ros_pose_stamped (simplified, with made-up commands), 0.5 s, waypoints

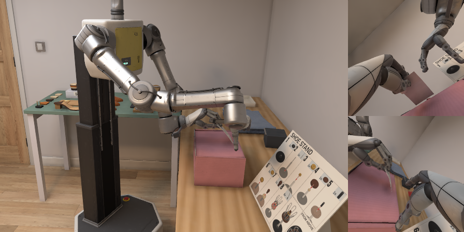R 734 -97 217, -2 37 -93, -5 93 37, 104, tips 9 -10 133, 25 111 135, 6 112 135, -11 113 131. L 620 -23 224, 80 42 -42, -38 -17 -91, 0, tips 18 -48 133, 24 -57 135, 8 -58 135, -11 -47 128. Base. Camera 1014 -1222 693, -43 84 -33, 88 47 2
right_pose: {position: {x: 0.7340, y: -0.0973, z: 0.2167}, orientation: {x: 0.026, y: -0.982, z: -0.190, w: 0.006}}
right_gripper: {position: 0.1037}
right_thumb: {thumb_x: 0.0088, thumb_y: -0.0102, thumb_z: 0.1327}
right_index: {index_x: 0.0247, index_y: 0.1107, index_z: 0.1354}
right_middle: {middle_x: 0.0064, middle_y: 0.1125, middle_z: 0.1352}
right_ring: {ring_x: -0.0113, ring_y: 0.1130, ring_z: 0.1311}
left_pose: {position: {x: 0.6197, y: -0.0228, z: 0.2244}, orientation: {x: -0.715, y: 0.446, z: -0.273, w: 0.464}}
left_gripper: {position: 0.0000}
left_thumb: {thumb_x: 0.0182, thumb_y: -0.0477, thumb_z: 0.1325}
left_index: {index_x: 0.0244, index_y: -0.0574, index_z: 0.1353}
left_middle: {middle_x: 0.0077, middle_y: -0.0577, middle_z: 0.1350}
left_ring: {ring_x: -0.0112, ring_y: -0.0473, ring_z: 0.1283}
base: {forward: 0.0000, left: 0.0000, turn_left: 0.000}

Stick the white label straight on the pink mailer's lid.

right_pose: {position: {x: 0.6809, y: 0.0022, z: 0.2044}, orientation: {x: 0.026, y: -0.981, z: -0.190, w: 0.006}}
right_gripper: {position: 0.1033}
right_thumb: {thumb_x: 0.0083, thumb_y: -0.0103, thumb_z: 0.1336}
right_index: {index_x: 0.0248, index_y: 0.1122, index_z: 0.1349}
right_ring: {ring_x: -0.0119, ring_y: 0.1128, ring_z: 0.1318}
left_pose: {position: {x: 0.6084, y: -0.0280, z: 0.1934}, orientation: {x: -0.724, y: 0.453, z: -0.261, w: 0.451}}
left_thumb: {thumb_x: 0.0202, thumb_y: -0.0817, thumb_z: 0.1136}
left_index: {index_x: 0.0195, index_y: -0.0329, index_z: 0.1219}
left_middle: {middle_x: 0.0055, middle_y: -0.0423, middle_z: 0.1267}
left_ring: {ring_x: -0.0112, ring_y: -0.0476, ring_z: 0.1287}
base: {forward: 0.0001, left: 0.0000, turn_left: 0.000}
